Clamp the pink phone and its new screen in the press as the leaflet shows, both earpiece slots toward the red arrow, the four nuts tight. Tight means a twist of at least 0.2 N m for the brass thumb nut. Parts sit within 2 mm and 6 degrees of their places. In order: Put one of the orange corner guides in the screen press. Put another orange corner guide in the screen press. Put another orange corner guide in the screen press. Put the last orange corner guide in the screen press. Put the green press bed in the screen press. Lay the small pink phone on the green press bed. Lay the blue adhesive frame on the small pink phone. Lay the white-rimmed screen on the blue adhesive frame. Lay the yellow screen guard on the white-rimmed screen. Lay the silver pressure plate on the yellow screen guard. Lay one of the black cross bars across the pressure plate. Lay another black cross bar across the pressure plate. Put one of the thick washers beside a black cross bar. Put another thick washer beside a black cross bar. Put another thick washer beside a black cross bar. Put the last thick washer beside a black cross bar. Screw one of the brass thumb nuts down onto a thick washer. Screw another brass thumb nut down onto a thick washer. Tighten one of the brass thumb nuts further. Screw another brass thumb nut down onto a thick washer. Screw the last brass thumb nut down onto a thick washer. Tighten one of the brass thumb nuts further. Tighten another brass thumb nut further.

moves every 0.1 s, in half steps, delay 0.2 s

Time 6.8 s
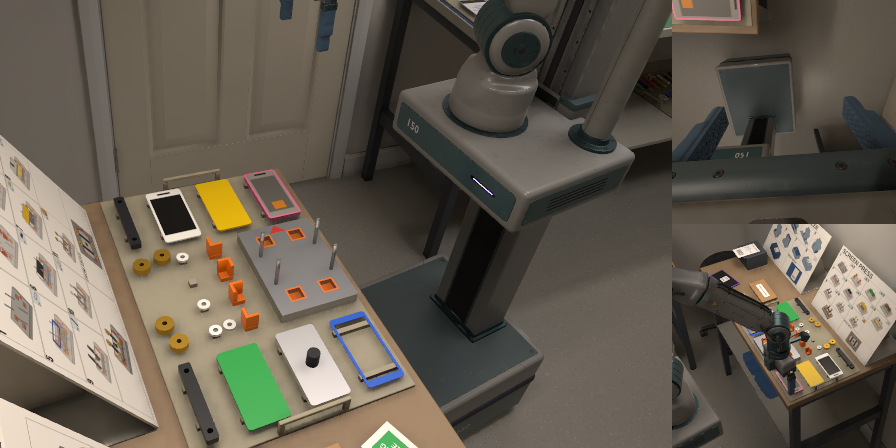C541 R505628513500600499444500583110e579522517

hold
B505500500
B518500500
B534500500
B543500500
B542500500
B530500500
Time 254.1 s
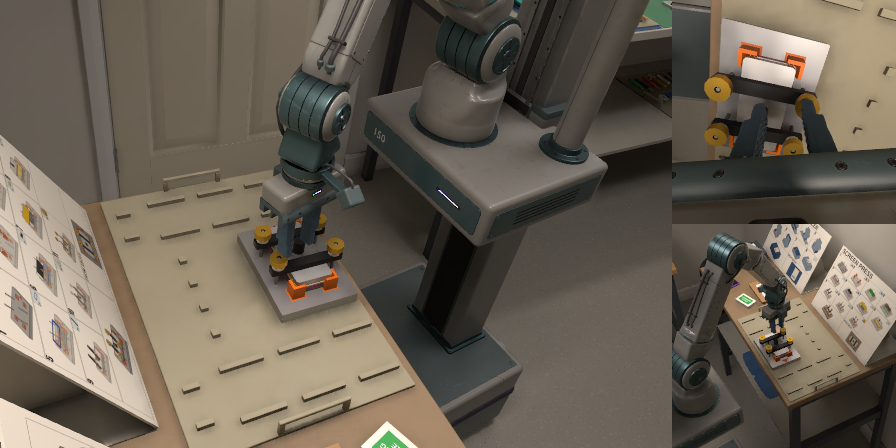C541 R510663420500600501437501422032e538538469

R487500494500396500500
R487500494500396500500
R488502497498398499500
R489502495498404499500
R491506496500426500500
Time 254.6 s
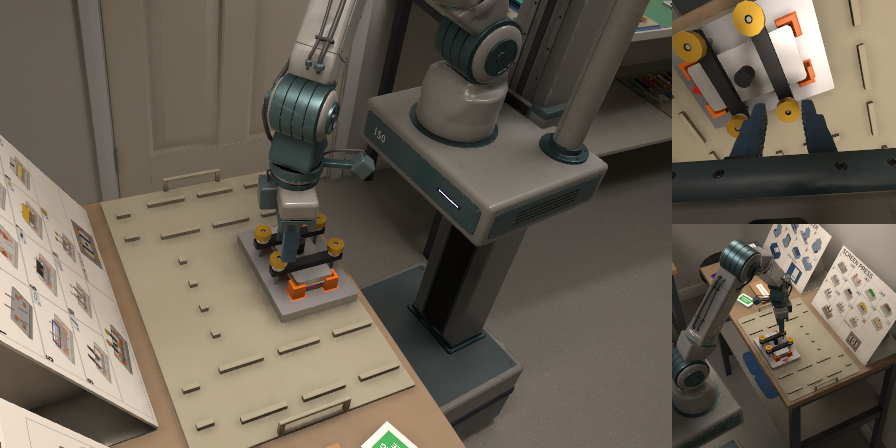C541 R507664419500600501530501404032e529541474

R495508497500452500500
R498506499500476500500
hold
hold
hold
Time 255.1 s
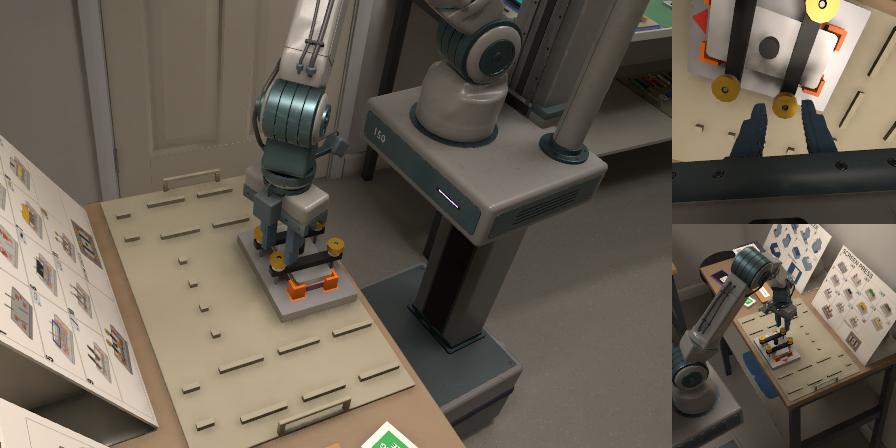C541 R505665418500600501578500437032e522545477

R501518498e498506489
R501534498e492514480
R499528497e492512487
R500510500500506500468e499504494
R499500502500546500500e514494490
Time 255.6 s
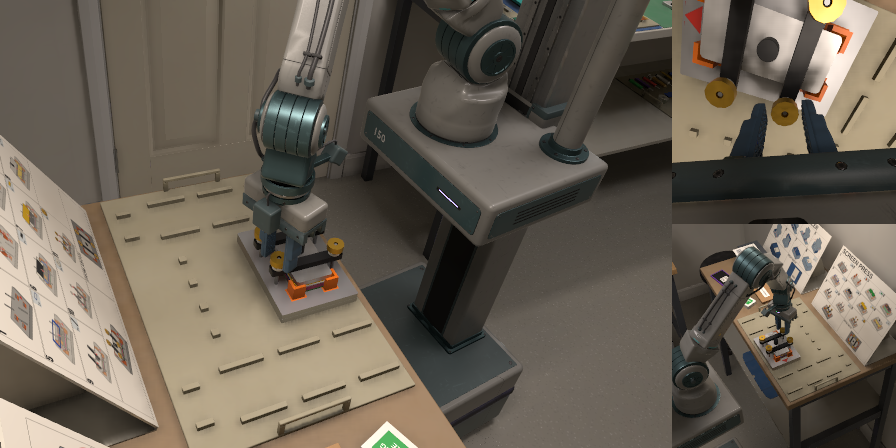C541 R505669418500600501578500437032e521546475

R501498503500588500500
R502500501500608500500
R502500501500612500500
R502500501502614501500
R502500501503612499500
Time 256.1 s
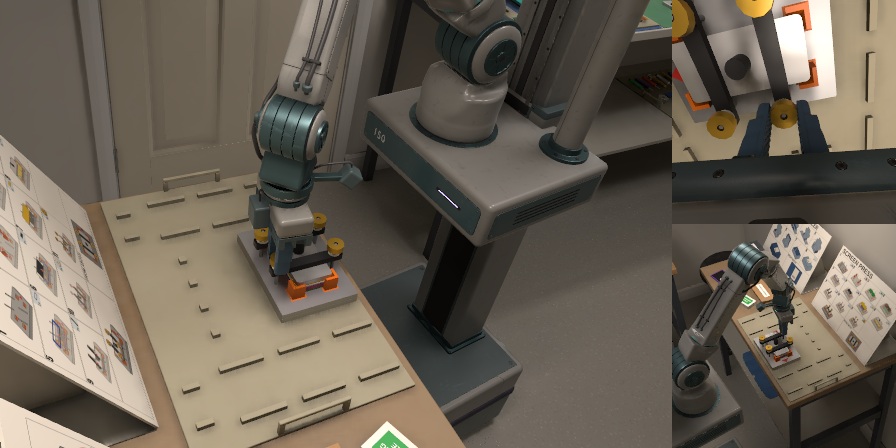C541 R505670418501600500525500403023e525545471

R502500501503612499500
R502500501502612501500
R502500501503612499500e536496469
R502500501503612499500
R503500499503612499500
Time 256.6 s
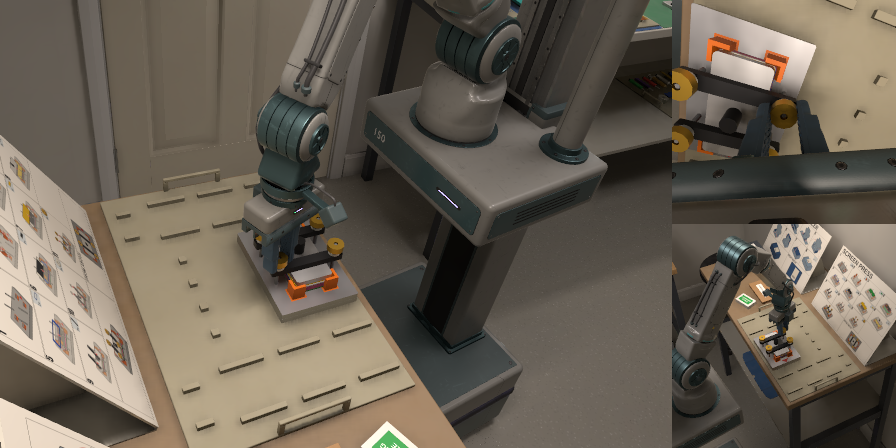C541 R505670418500600500428500430023e533543465

R503502499503612499500
R503502499502610501500
R503502499502610501500
R502502501502612501500
R502502501503612499500
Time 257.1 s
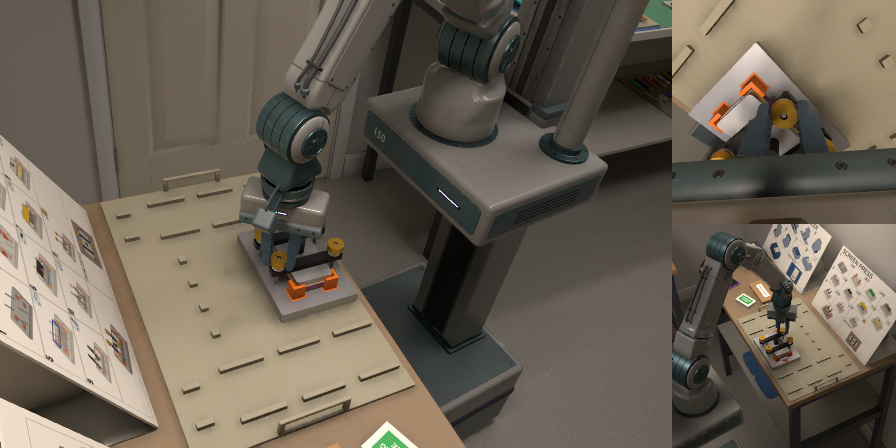C541 R505670418500600500404500527023e542543457

R502502501503612499500
R502502501502612501500
R502502501502612501500e537512467
R502502501503612499500
R502502501504612501500
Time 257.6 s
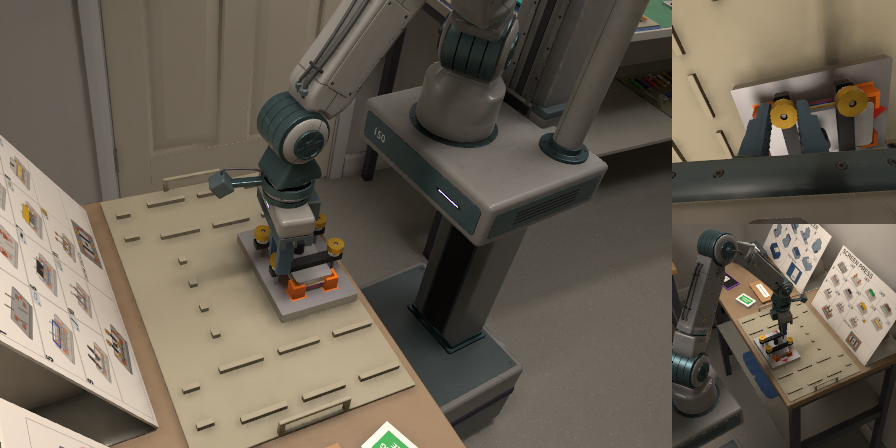C541 R505670418501600500475500597023e550544451

R503502502504612501500
R502502504503612499500
R502502504503612499500
R502504504504612501500
R504504505504612501500
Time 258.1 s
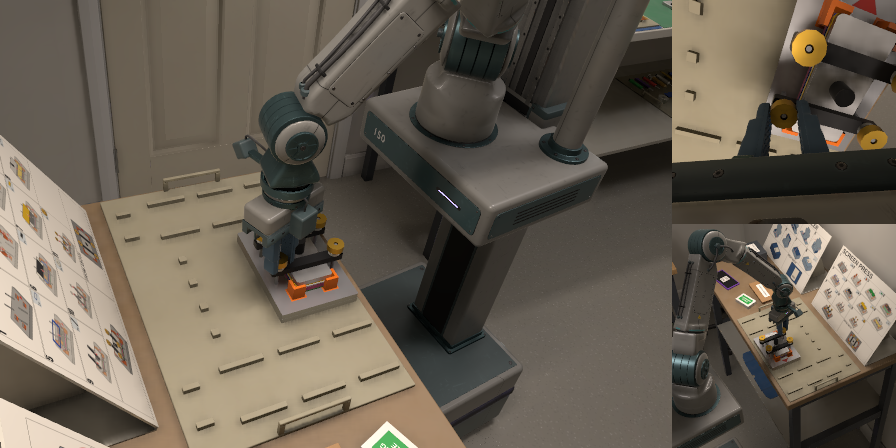C541 R504669417501600500572500570023e559548443

R504504505504612501500e538528465
R504504505503612499500
R504504505503612499500
R505504506504606501500
R505504503503568499500
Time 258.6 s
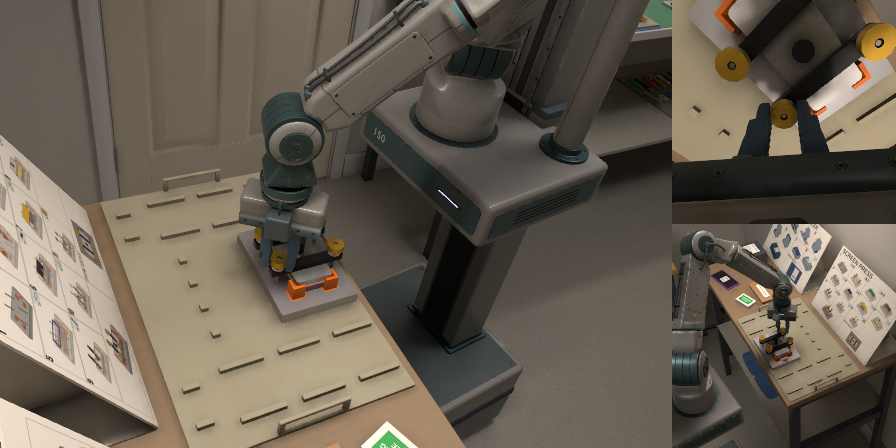C541 R504669417500600500597500474023e567554436

R504504501501526498500
R502504501501506498500
hold
hold
R502504501500528500500e512514489
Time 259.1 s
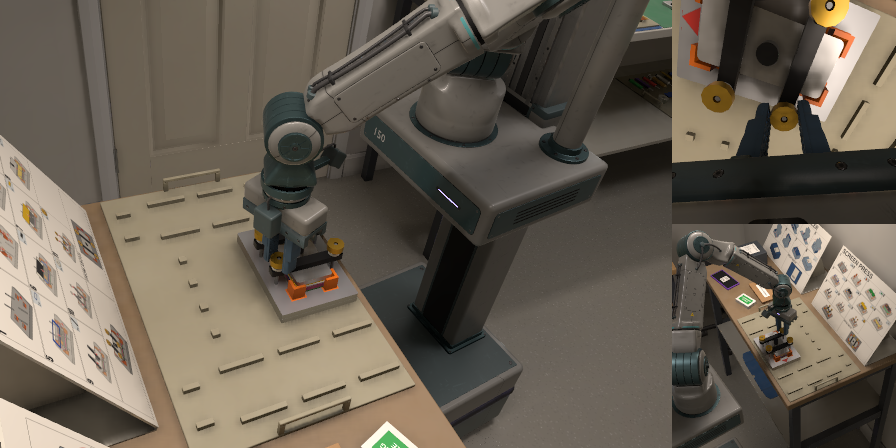C541 R505669418500600500578500437025e571558432

R502504501502552501500
R502504501502540501500
hold
R502504501501502498500
hold
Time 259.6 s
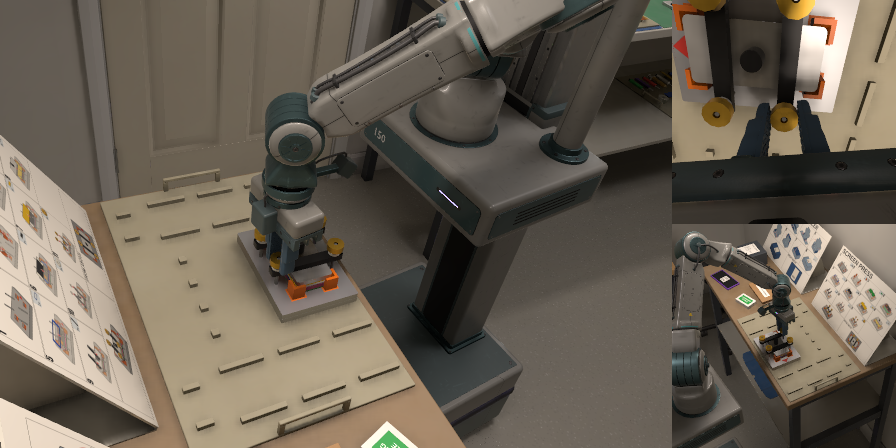C541 R505669418500600500559500419024e574560430

hold
R500502500500486500510
R498500499500472500508
R498500499499452497500
R497500501499436497500
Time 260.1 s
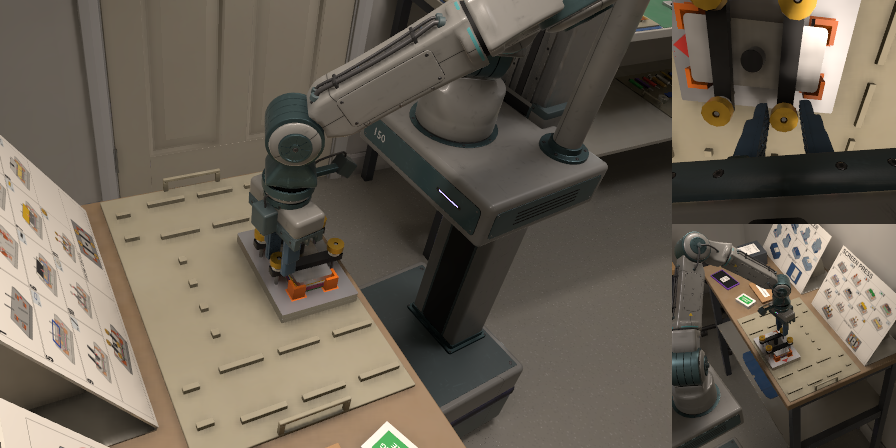C541 R505669418500600501564500423034e574560430

R497500501498428499500
R500498500498432499500
R502498501500458500500
R500500500500490500468
R500500500500526500500
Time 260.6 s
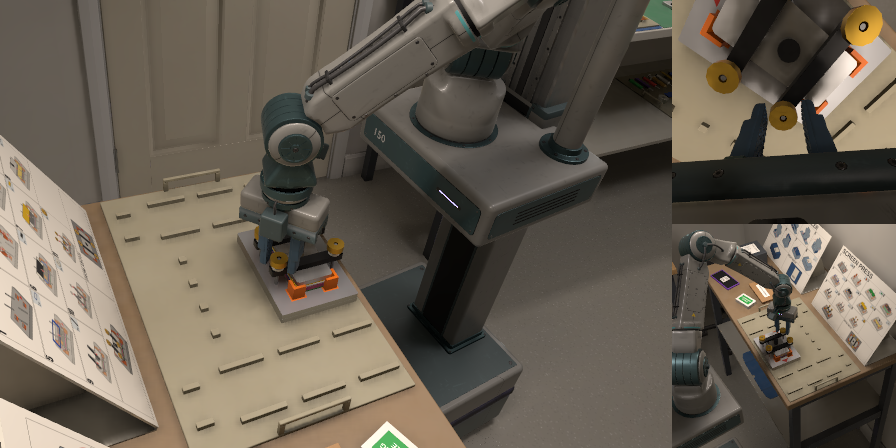C541 R504669417501600501595499469032e569556434

R500500500500550500500
R502500501502540501500
R502500501500518500500
hold
hold
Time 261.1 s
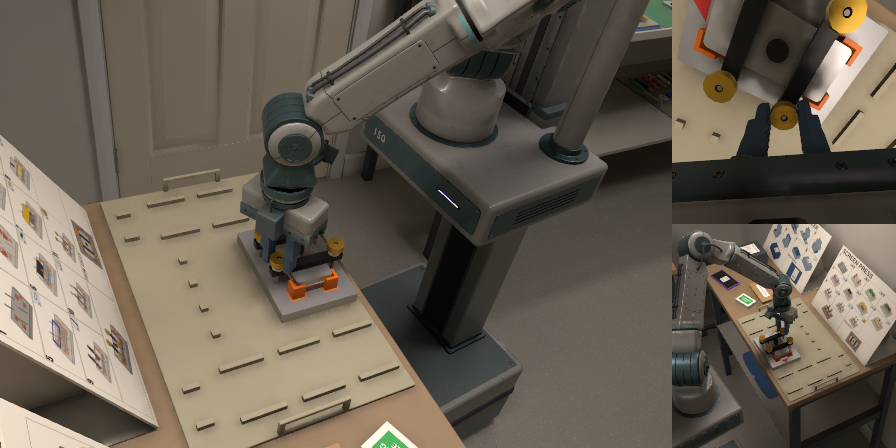C541 R504669418500600501586500449025e570557433

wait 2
R500500500500530500500
R500502500502554501500e518520481
R500502500502542501500
hold
R500500500500504500500
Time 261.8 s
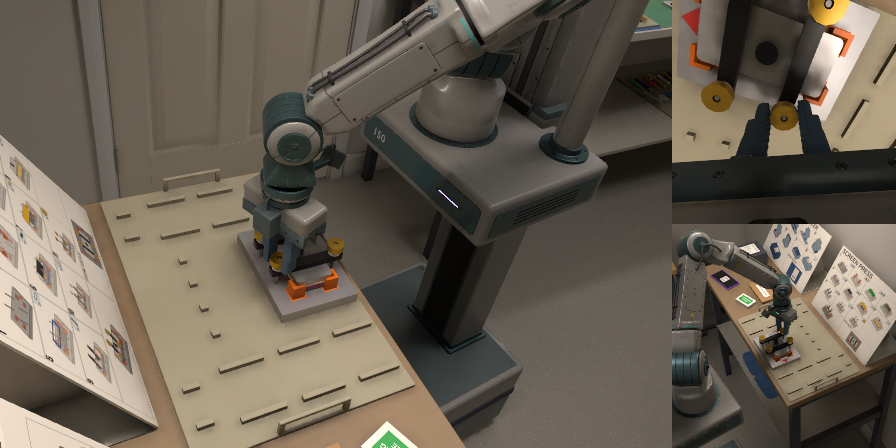C541 R504669418501600501574500433025e572558431

hold
hold
R500500500500500500510
R500500500500500500508
hold
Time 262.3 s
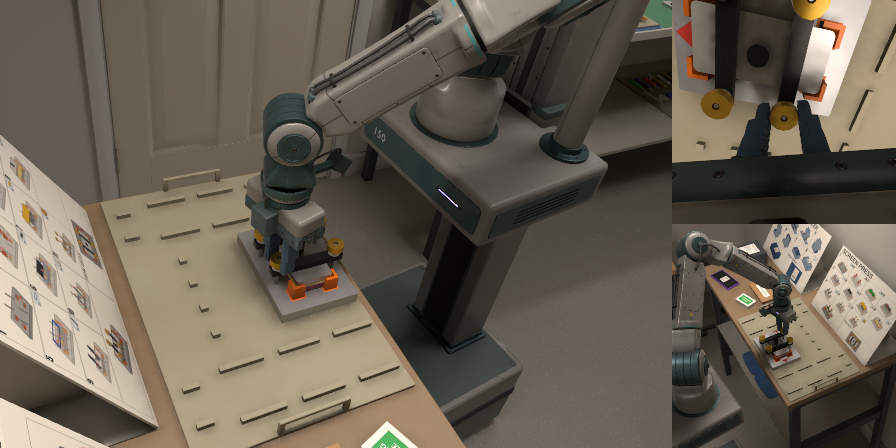C541 R504669418500600501569500427025e573559430

hold
R499498502
R499482502
R499460502
R499430502
R495406504500500500527
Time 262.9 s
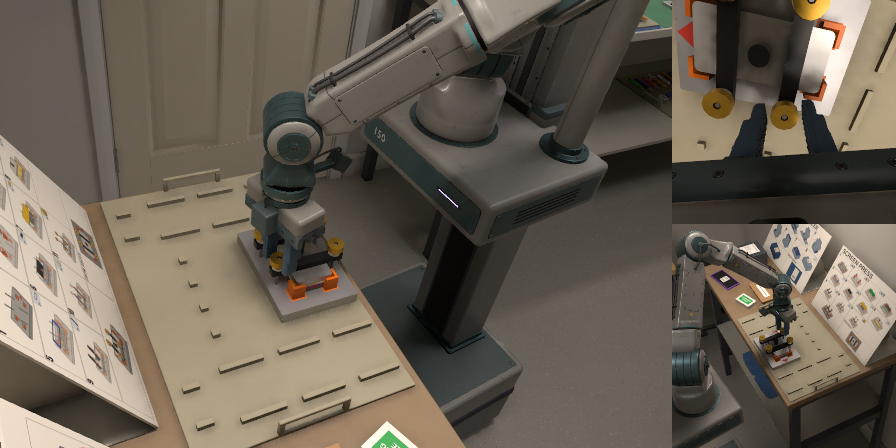C541 R504668418501600501569500427033e573559431

R490396510
R488402514e515466535
R488424511
R493448507
R495474504
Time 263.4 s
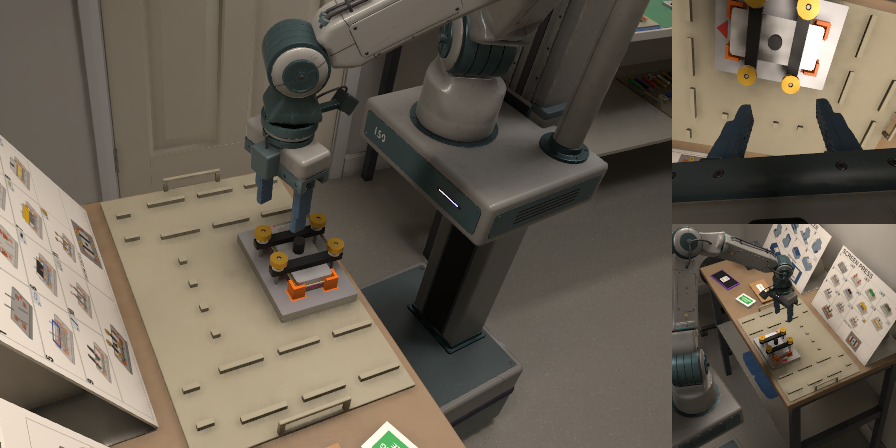C541 R503645419501600500569500427060e578548440

hold
hold
hold
hold
R500500500
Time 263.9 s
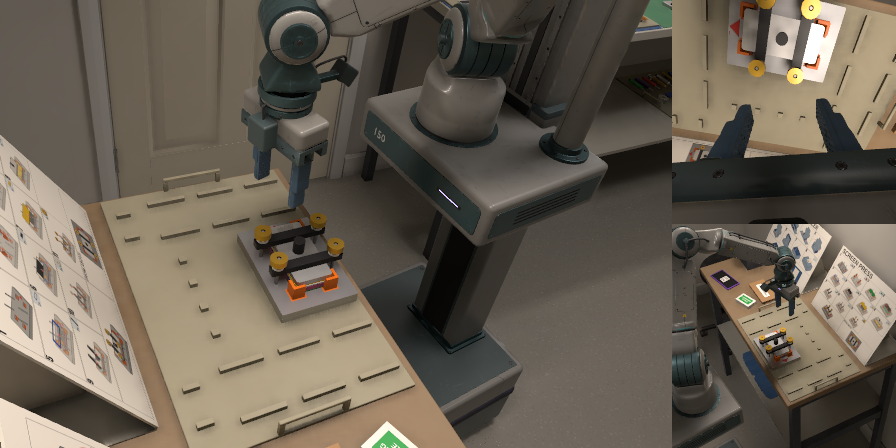C541 R502638420501600500569500427060e578546443

hold
hold
hold
hold
hold
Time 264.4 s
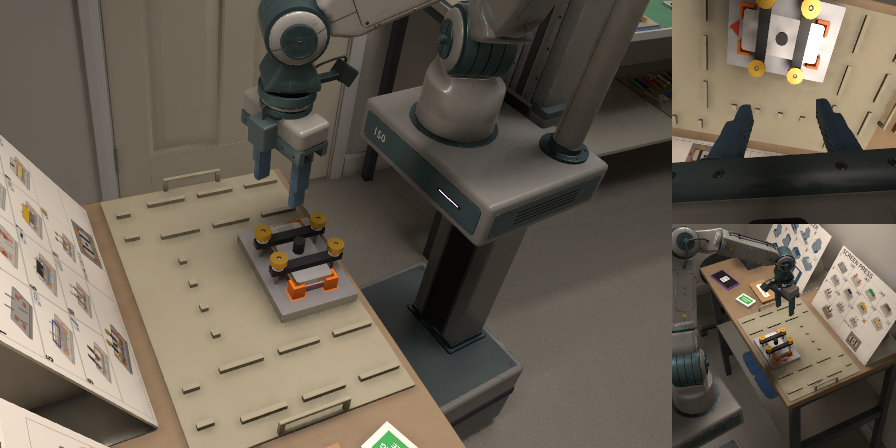C541 R502638420501600500569500427060e578546443

hold
hold
hold
hold
hold
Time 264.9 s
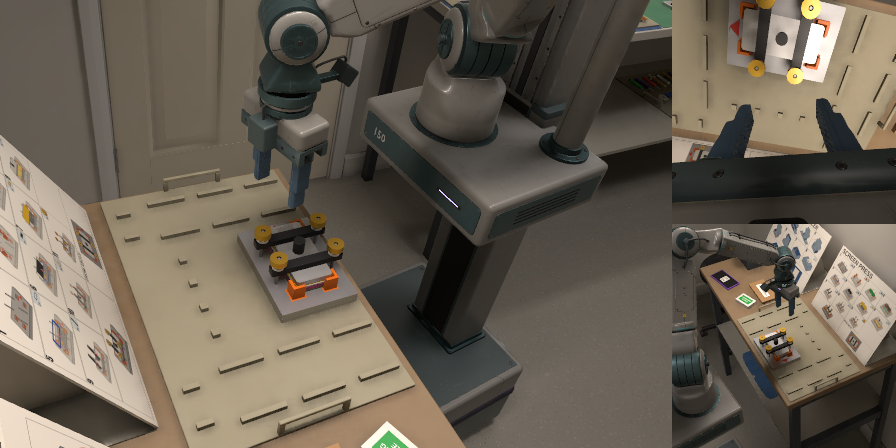C541 R502638420501600500569500427060e578546443

done
